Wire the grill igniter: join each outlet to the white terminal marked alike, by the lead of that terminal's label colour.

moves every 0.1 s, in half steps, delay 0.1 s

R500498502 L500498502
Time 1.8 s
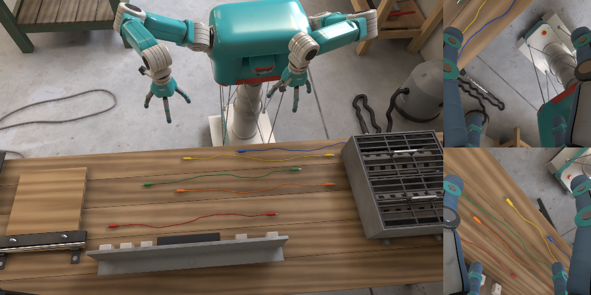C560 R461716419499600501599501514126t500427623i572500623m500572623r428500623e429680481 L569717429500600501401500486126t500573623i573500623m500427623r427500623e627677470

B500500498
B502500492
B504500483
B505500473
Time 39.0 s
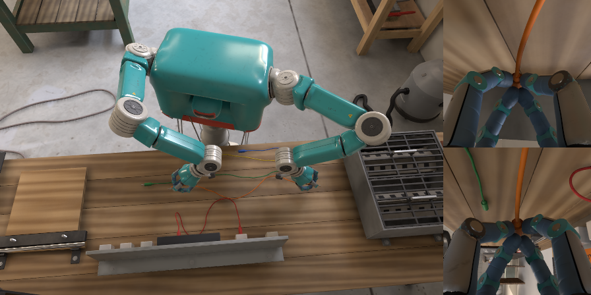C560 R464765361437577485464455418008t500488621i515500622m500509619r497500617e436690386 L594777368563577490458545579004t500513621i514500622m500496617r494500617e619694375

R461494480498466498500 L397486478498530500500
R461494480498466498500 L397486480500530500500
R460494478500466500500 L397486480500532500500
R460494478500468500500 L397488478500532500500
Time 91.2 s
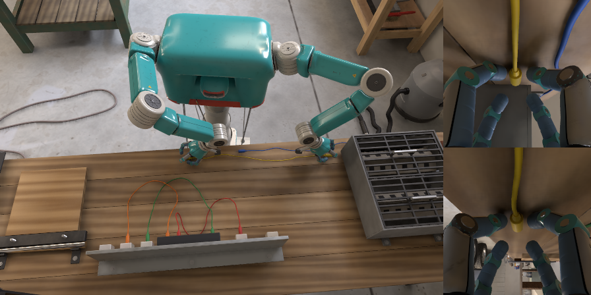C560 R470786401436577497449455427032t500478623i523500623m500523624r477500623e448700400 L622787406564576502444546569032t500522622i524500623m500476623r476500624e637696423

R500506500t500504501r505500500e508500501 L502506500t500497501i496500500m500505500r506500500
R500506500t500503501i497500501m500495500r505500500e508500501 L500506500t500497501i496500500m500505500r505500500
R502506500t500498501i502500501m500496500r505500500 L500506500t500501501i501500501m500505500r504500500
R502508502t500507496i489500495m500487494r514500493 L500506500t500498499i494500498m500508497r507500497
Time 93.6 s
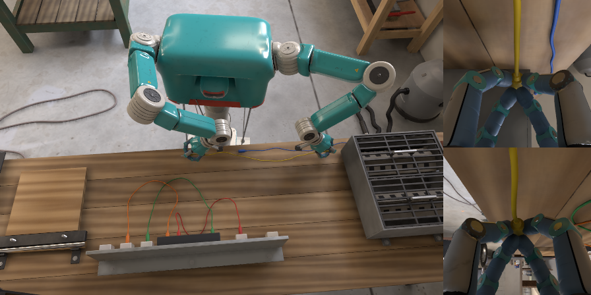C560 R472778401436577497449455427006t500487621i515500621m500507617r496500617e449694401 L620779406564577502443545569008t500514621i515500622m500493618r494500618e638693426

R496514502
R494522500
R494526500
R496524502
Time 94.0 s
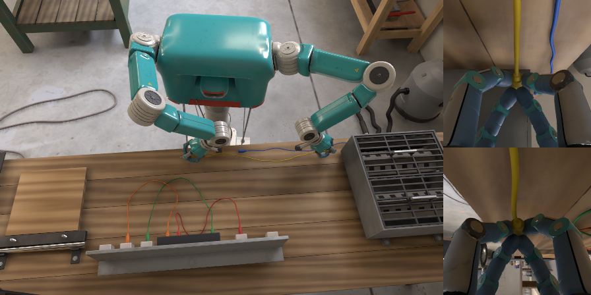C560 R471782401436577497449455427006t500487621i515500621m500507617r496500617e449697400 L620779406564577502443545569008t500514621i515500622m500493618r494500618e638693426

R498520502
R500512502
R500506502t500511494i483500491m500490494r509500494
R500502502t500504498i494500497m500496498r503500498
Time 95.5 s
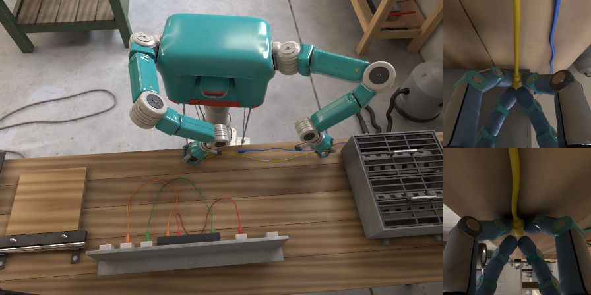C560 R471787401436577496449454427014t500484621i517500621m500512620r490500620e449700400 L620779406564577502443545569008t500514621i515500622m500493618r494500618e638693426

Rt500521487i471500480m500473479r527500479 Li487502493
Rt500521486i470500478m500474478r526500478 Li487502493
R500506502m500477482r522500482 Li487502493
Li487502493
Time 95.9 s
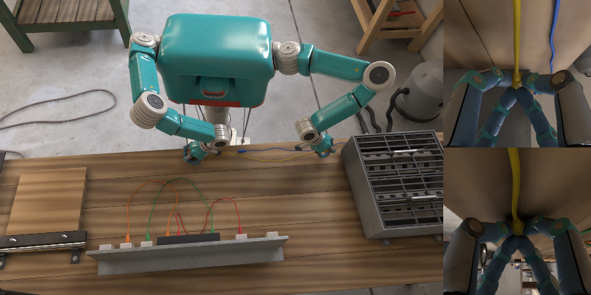C560 R471787401436577496450454427005t500488620i514500620m500506617r496500616e449701400 L620779406564577502443545569008t500514621i515500622m500493618r494500618e638693426

R498498500r520500484 Li487502493
R500490500 Li487502493
R502472502 Li487502493
R504458502t500514491i477500486m500484489r514500490 Li487502493
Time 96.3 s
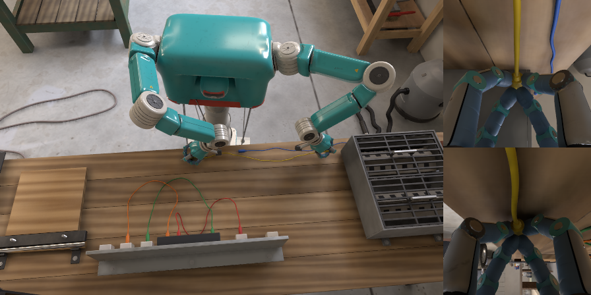C560 R471786401436577497449455427005t500488620i515500620m500506617r496500616e449700400 L620779406564577502443545569008t500514621i515500622m500493618r494500618e638693426

R506460502t500512493i480500488m500487492r512500492 Li487502493
R506470502 Li487502493
R504482502m500487491 Li487502493
Li487502493
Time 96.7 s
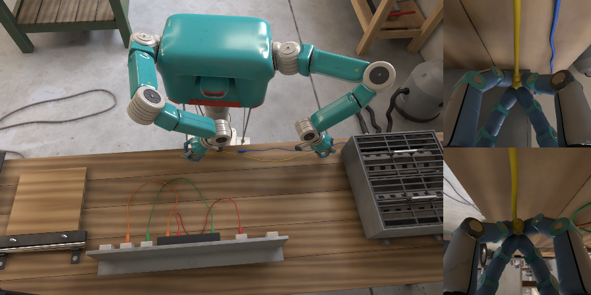C560 R472779401436577497449455427006t500487621i515500620m500506618r496500617e448695400 L620779406564577502443545569008t500514621i515500622m500493618r494500618e638693426

Li487502493
Li487502493
R500498500 Li487502493
R502496496500496500500 L492496497500504500500i487502493
R505494488500490500500 L483494489500510498500i487502493
R508492477500482500500 L470490476500518498500i487503493
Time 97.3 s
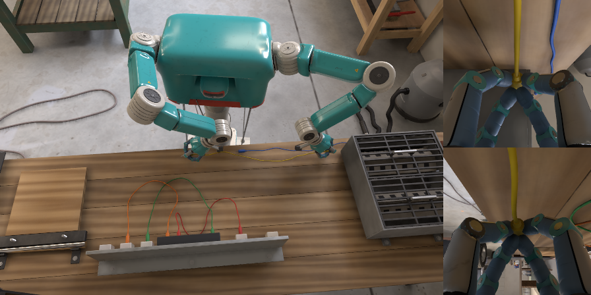C560 R473778401436577496450455426006t500487621i515500620m500506618r496500617e448695400 L619779406564577502444545570008t500514621i515500622m500493618r494500618e637693426

R510490469500476500500 L460488467500524500500i487503493
R513486459500470500500 L449486457500530500500i487503493
R515486453500464500500 L443486454500534500500i487503493
R517484451498462500500 L439484450500536500500i487503493
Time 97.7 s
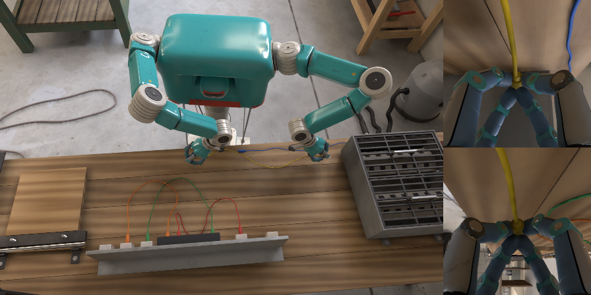C560 R475777393437577485464455418006t500487621i515500620m500506618r496500617e450693401 L611777398564576490457545578008t500514621i515500622m500493618r494500618e633693419

R517484451498462500500 L439484450500536500500i487503493e463488460
R515484453500462500500 L440484450498536500500i487503493e462488465
R515484451500462500500 L440484450498536500500i487503493
R515484451500464498500 L441484452500536500500i487503493
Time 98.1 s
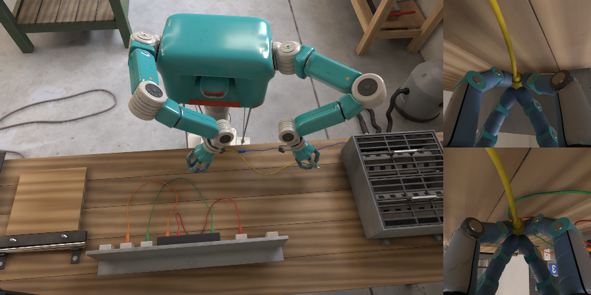C560 R479774382444576468489455412006t500487621i515500620m500506618r496500617e450690402 L598775386559576473480546587008t500514621i515500622m500493618r494500618e624691410

R517484451498464498500 L440484450500536500500i487503493
R515484451498462500500 L440484450500536500500t499491495i487503493
R515484451500462500500 L440484450500536500500t499491495i487503493
R515482451500464500500 L440484450500536500500t499491495i487503493
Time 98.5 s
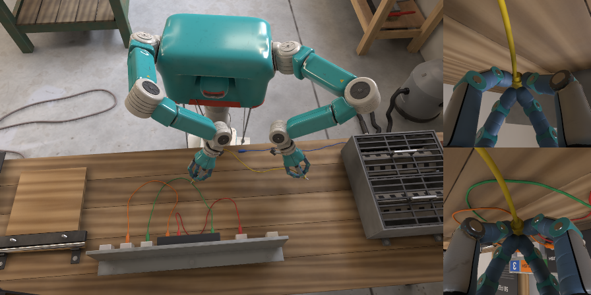C560 R482771370455577454513455412006t500487621i515500620m500506618r496500617e448688402 L585772375549577459504545589008t500514621i515500622m500493618r494500618e617689405

R515482451498464500500 L443484452500536500500t499491495i487503493
R515484451498462498500 L442484450498538500500t499491495i487503493
R515484451500462498500 L442484450498536500500t499491495i487503493
R515484451500462500500 L442484450500536500500t499491495i487503493
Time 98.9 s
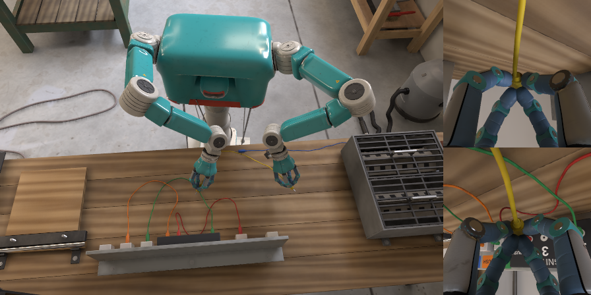C560 R486768359470577443537455419006t500487621i515500620m500506618r496500617e444686402 L572769363536577447529545584007t500514621i515500622m500493618r494500618e611688401

R515484449498462500500 L440484450500536500500t499491495i487503493
R515484449498464500500 L440484450500536500500t499491495i487503493
R513482449500464500500 L442482450500536500500t499491495i487503493e473492490
R513484451500466500500 L448484449500534500500t499491495i487503493
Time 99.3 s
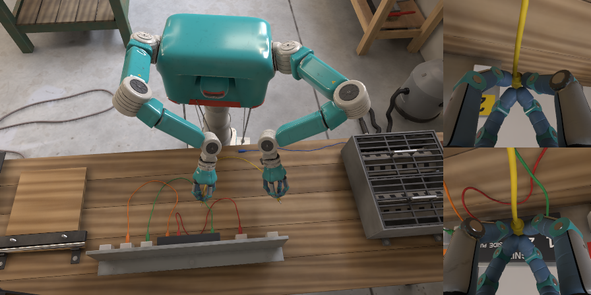C560 R490765347487576437558455433006t500487621i515500620m500506618r496500617e439685402 L558766351520577439550545574007t500514621i515500622m500493618r494500618e606687399

R513488451498468498500 L455488451500530500500t499491495i487504493
R511492457498476498500 L465494456498522500500t499491495i487504493
R508496463500484500500 L477498463498516500500t499491495i487504493
R504498474500492500500 L488498477t499491495i487504493
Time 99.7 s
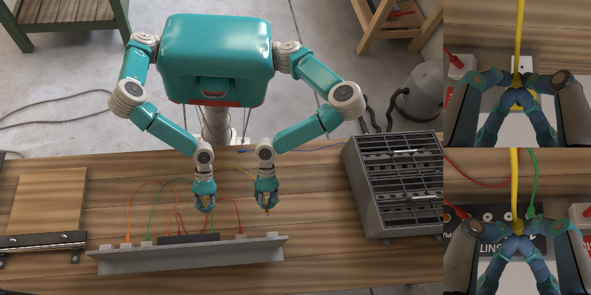C560 R493763337502576436572454448006t500487621i515500620m500506618r496500617e436687401 L548765340507576436565546561007t500514621i515500622m500493618r494500618e602686397

R503500486 L497500486500502500500t499491495i487504493
R502498496 Lt499491495i487504493
R500498500500500500500 Lt499491495i487504493
L502496502500500500500t499491495i487504493
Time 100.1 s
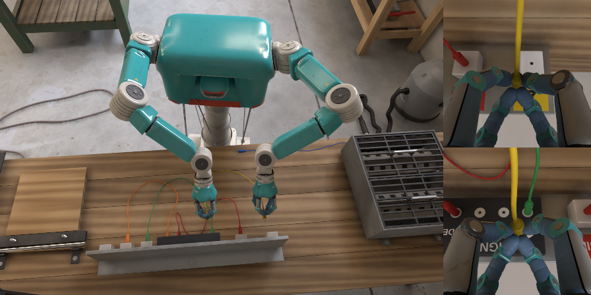C560 R493763332504577436574454450006t500487621i515500620m500506618r496500617e436690400 L547765336504576436567546558007t500514621i515500622m500493618r494500618e601687396

Lt499491495i487504493
Lt499491495i487504493
L500498502t499491495i487504493
R496504498 L504504500t499491495i487504493
R491514493500502500500 L510514499t499491495i487504493
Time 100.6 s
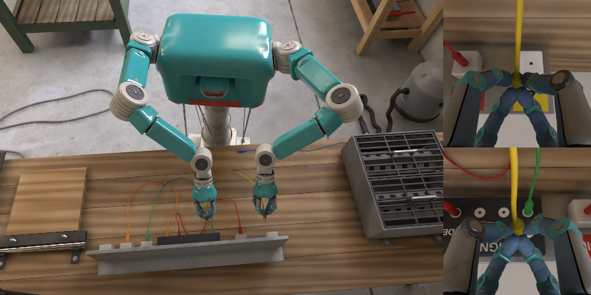C560 R493764332504577436574455450006t500487621i515500620m500506618r496500617e436690400 L547765336504576436567545558007t500514621i515500622m500493618r494500618e601687396

R483530485500504500500 L520530495502500500500t499491495i487504493
R479538481500506500500 L525538490t499491495i487504493
R480536477500506500500 L523536488t499491495i487504493
R486530477498504500500 L517528485t499491495i487504493
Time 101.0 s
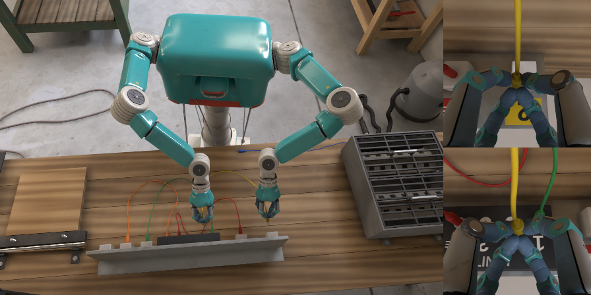C560 R490770329502577436572455448006t500487621i515500620m500506618r496500617e436694399 L550771334504577436567545559007t500514621i515500622m500493618r494500618e602691395

R493520478 L511518483500502500500t499491495i487504493
R497506480 L505508484t499491495i487504493
R499500482 L501500484t499491495i487504493
R501498486 L501496486t499491495i487504493
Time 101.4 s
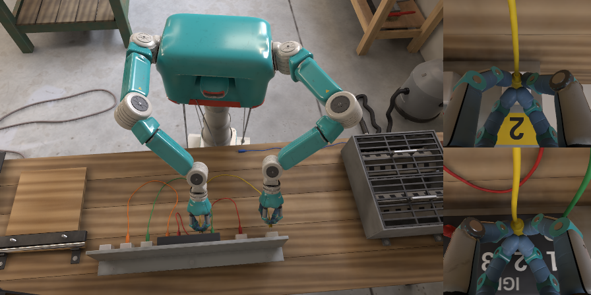C560 R488775324501576436572454447006t500487621i515500620m500506618r496500617e438700398 L553776330504577437568545558007t500514621i515500622m500493618r494500618e602694395

R501496490 L499496490t499491495i487504493
R500496494 L500496494t499491495i487504493
R500496494500502500500t500515491i476501484m500483488r515500489 Lt499490495i485504492m500507496r506500496
Rt500517489i473501481m500481485r518500486 Lt499488493i481504489m500511493r510500493
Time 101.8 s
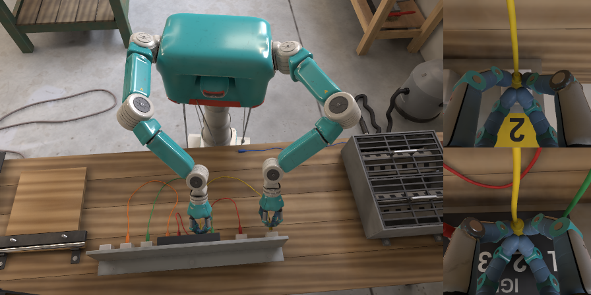C560 R488775322501577436572454447006t500487621i515500620m500506618r496500617e439702398 L553776328503577437568545558007t500514621i515500622m500493618r494500618e601695394

Rt500519487i471501478m500478482r520500483 Lt499485491i478504486m500514491r513500491
Ri471501478 Lt499483489i475504483m500517488r516500488
Rt500523483i467501472m500474476r525500477 Lt499477484i468503475m500523480r522500481
R498498496t500529474i460501458m500467463r531500464 L502498494t499469472i459502457m500533463r531500464
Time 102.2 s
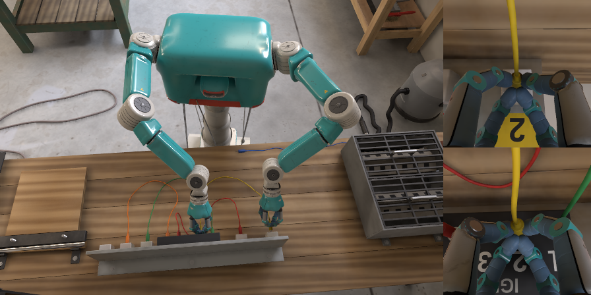C560 R488775322501577436571455446005t500488620i515500620m500506617r496500617e439702398 L553776328503577437568545558006t500513621i514500621m500494618r495500617e601695394

R497500492t500530473i460501456m500467461r532500462 L501498490t499469471i459502455m500533461r532500462
R497500490i459501455 L501498486t500469471i458500451m500534460r532500461
R499500490i459500455 L501498486t500470472m500534461r532500462
Rm500467462 L501498486
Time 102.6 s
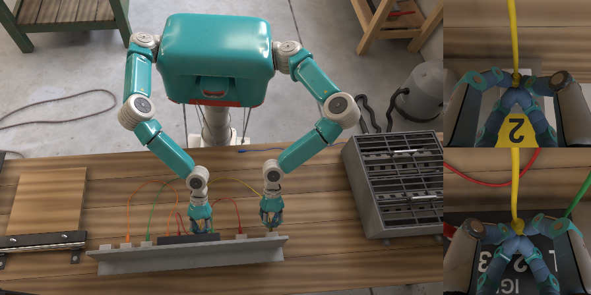C560 R488775321501577436571455447002t500490619i515500620m500506617r497500616e440702398 L553777327504577437568545558002t500511619i514500621m500495616r497500616e601695394

R499500492 L503498480
R499500490 L503498478
L503498478
R499500490 L505498480
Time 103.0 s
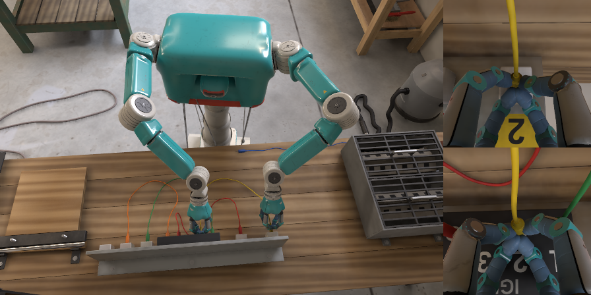C560 R488775320501577436571455446002t500490619i515500620m500506617r497500616e440703398 L553776326503578437568544558002t500510619i514500621m500495616r497500616e600696394

L505500478
L504500476
L502500476
hold
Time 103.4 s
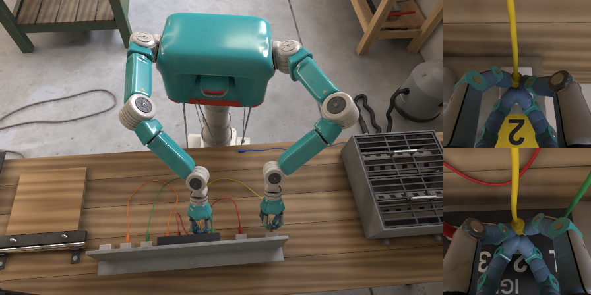C560 R488775320501577436571455447002t500490619i515500620m500506617r497500616e440703398 L553776325503578437568544559002t500510619i514500621m500495616r497500616e600696394

L500498476
R499500492 L502498476
hold
hold
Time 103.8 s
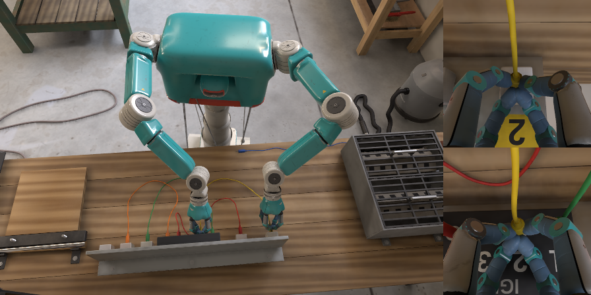C560 R488775320501577436571455447002t500490619i515500620m500506617r497500616e440703398 L553776325504578438568544559002t500510619i514500621m500495616r497500616e600696393

R500498496t500526477i461500460m500469467r529500467 L503496488t500483488i472500480m500521483r520500483
R500498500t500514491i473500482m500482487r515500488 L502496498t500499500i499500500m500501500r501500500
Rt500497502i495500499m500504503r493500504 L500496500t500502500i501500500m500499500r499500500
Rt500491504i505500503m500514507r483500507 Lt500502500i501500500m500499500r498500500
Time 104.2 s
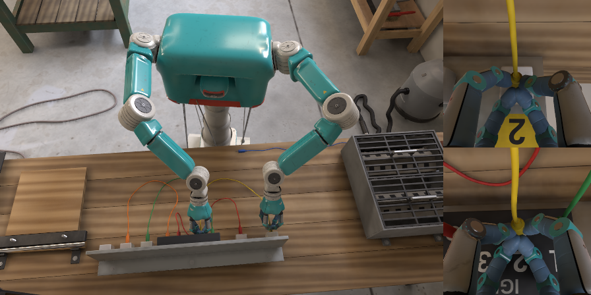C560 R488775321501577436571455446003t500490619i515500620m500506617r497500616e440702398 L553776325504578437568544559004t500511620i515500621m500494617r496500617e601695394

Rt500489504
Rt500491503i506500502 Li499500499
Rm500509503
Rt500500501i502500500m500509502r496500501 Lt500502500i502500499m500499499r498500500
